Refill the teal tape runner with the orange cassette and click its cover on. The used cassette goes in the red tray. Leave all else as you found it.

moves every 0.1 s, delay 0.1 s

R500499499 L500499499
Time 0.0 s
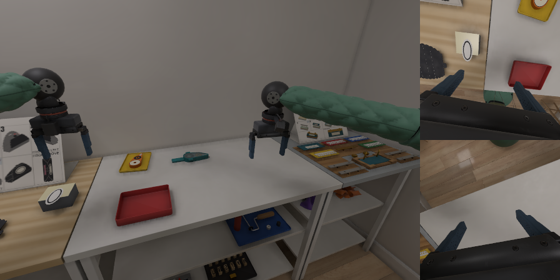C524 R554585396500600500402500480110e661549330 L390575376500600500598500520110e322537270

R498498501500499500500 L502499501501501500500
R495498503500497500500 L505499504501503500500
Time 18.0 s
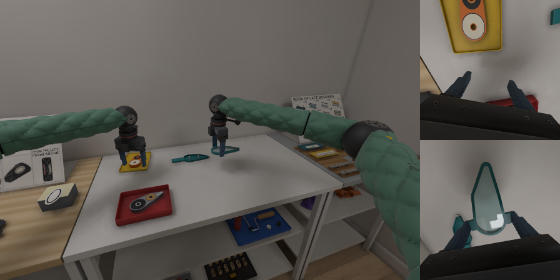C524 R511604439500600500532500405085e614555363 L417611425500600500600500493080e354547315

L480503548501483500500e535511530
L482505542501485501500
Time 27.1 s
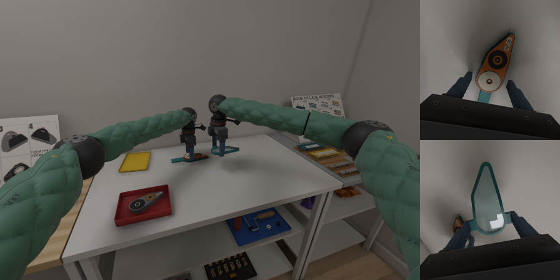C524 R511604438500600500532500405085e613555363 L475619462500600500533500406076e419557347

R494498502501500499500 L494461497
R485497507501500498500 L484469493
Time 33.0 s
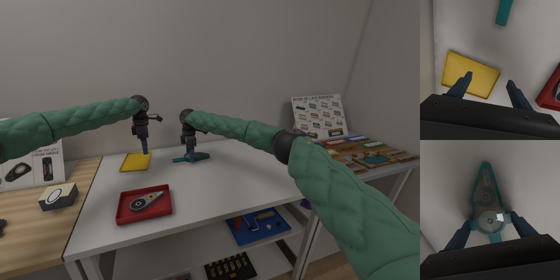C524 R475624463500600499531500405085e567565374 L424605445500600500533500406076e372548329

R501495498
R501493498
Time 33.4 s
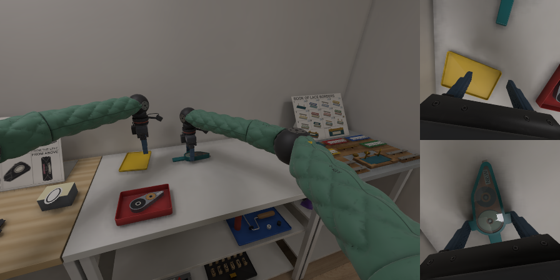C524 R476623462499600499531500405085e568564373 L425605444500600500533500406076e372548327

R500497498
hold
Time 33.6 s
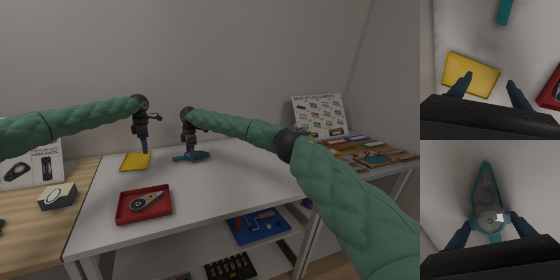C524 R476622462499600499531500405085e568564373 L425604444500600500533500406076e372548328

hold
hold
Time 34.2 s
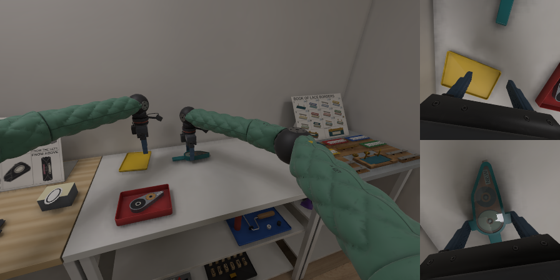C524 R476623462499600499531500405085e568564373 L424605444500600500533500406076e372548327

R499498498
hold
hold
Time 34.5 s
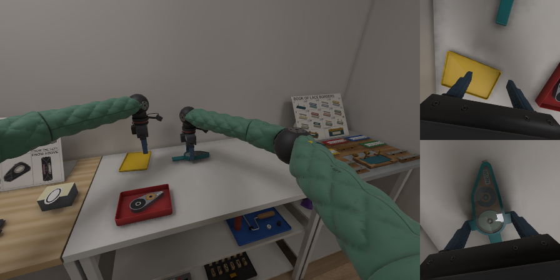C524 R475623461499600499531500405085e568564373 L425605444500600500533500406076e372548328

R501498499
hold
R501499499
R501501499
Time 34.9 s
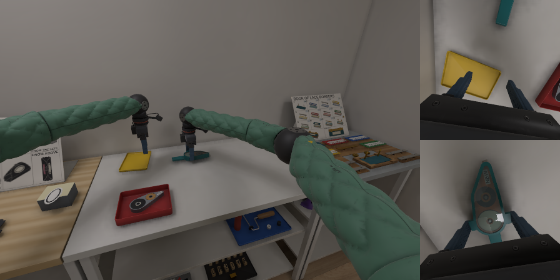C524 R475623462499600499531500405085e568564373 L425605444500600500533500406076e372548328

R500502499
R500501499
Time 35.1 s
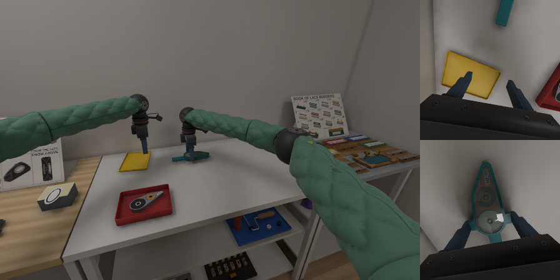C524 R475624462499600499531500405085e568564373 L425605444500600500533500406076e372548327

R500500499
R501499499
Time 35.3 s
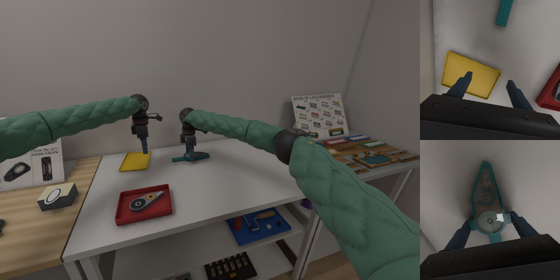C524 R475624462499600499531500405085e568564373 L425605444500600500533500406076e372548327

R501499499501500500517
hold
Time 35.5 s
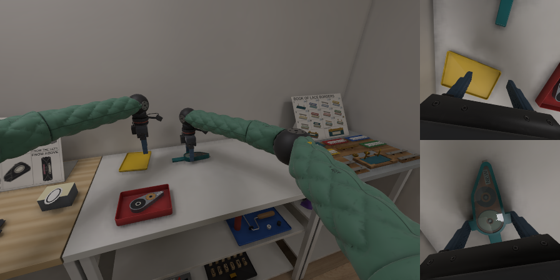C524 R475624462499600500531500405093e568564373 L425605444500600500533500406076e372548328

R501498499500500500500
hold
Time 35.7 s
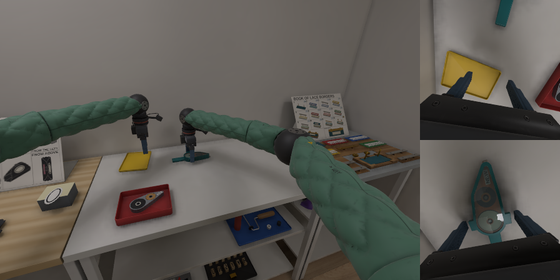C524 R475624462499600500531500405102e568564373 L424605444500600500533500406076e372548328

R500497498
R500496498
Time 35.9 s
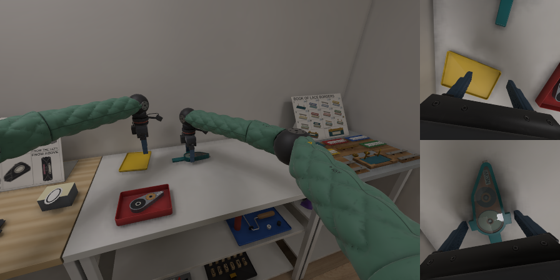C524 R475624462499600500531500405102e568564373 L425605444500600500533500406076e372548328

R501489499
R501478499
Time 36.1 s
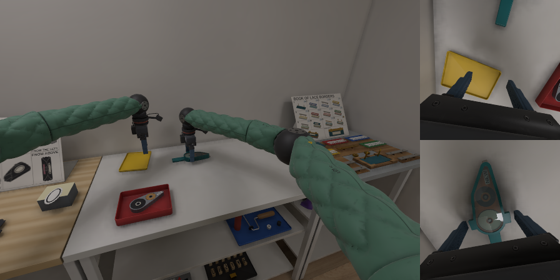C524 R475622462499600500531500405102e568564373 L425605444500600500533500406076e372548327

R505466500e490488500
R511458502e494483499
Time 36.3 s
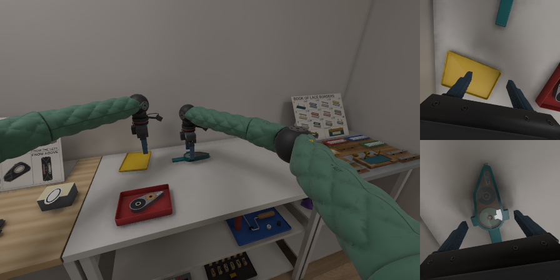C524 R476617462499600500531500405102e569561373 L425605444500600500533500406076e372548327

R524458507e500484499
R539467511e506491500
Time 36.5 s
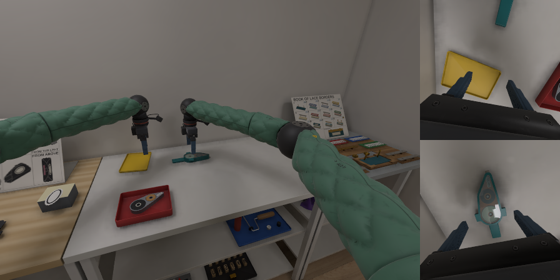C524 R482606464499600500531500405102e571556373 L425605444500600500533500406076e372548328

R548479515e513497498
R551489515e512502500
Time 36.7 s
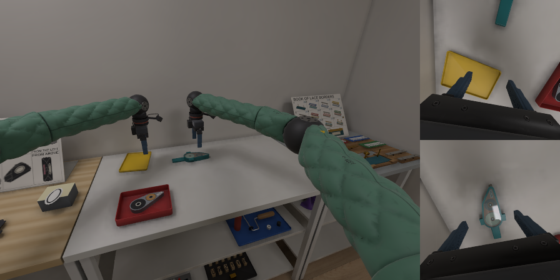C524 R493603467499600500531500405102e577554372 L424605444500600500533500406076e372548328

R546494514e511504498
R536498510e504506500
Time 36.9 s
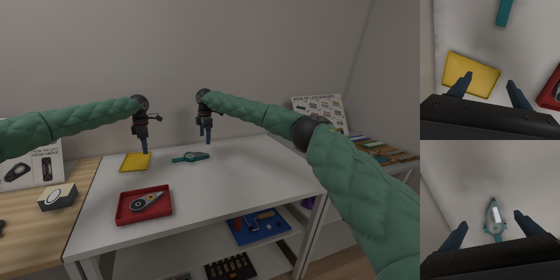C524 R500602470499600500531500405102e582553371 L424605444500600500533500406076e372548328

R523497506
R511499502
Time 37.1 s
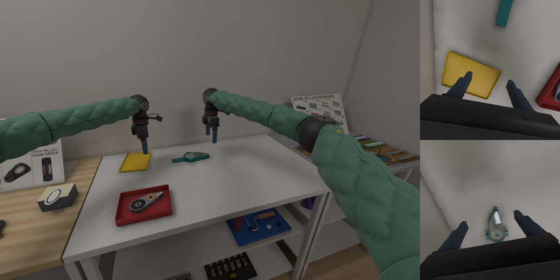C524 R505602471499600500531500405102e585554371 L424605444500600500533500406076e371548328

hold
hold
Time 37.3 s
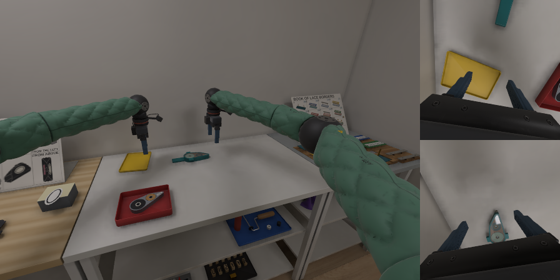C524 R506602472499600500531500405102e585554371 L424605444500600500533500406076e371548328

hold
hold
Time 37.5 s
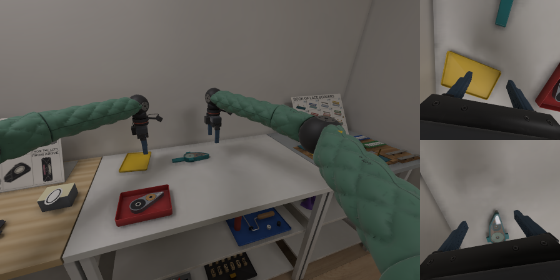C524 R506602472499600500531500405102e585554371 L424605444500600500533500406076e372548328

hold
hold
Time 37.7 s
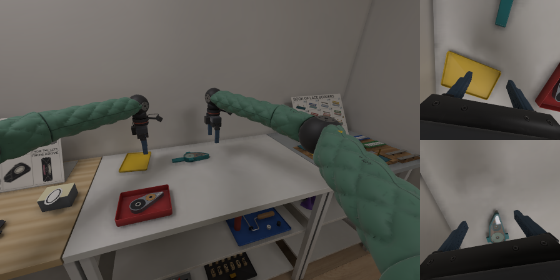C524 R506602472499600500531500405102e585554371 L424605444500600500533500406076e372548328

hold
hold
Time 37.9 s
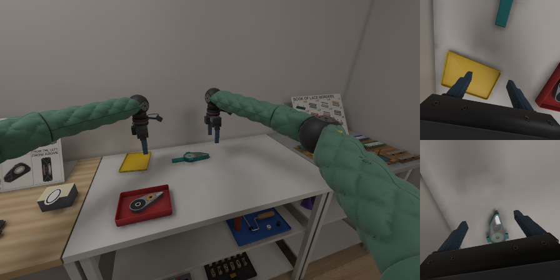C524 R506602472499600500531500405102e585554371 L424605444500600500533500406076e372548328

hold
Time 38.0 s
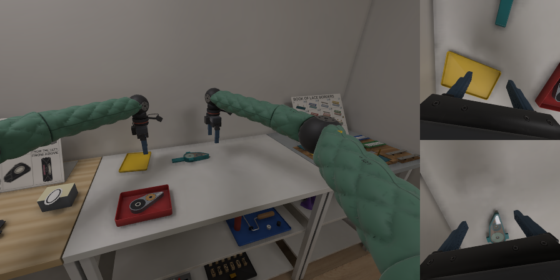C524 R506602472499600500531500405102e585554371 L424605444500600500533500406076e372548328

hold
hold
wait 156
done
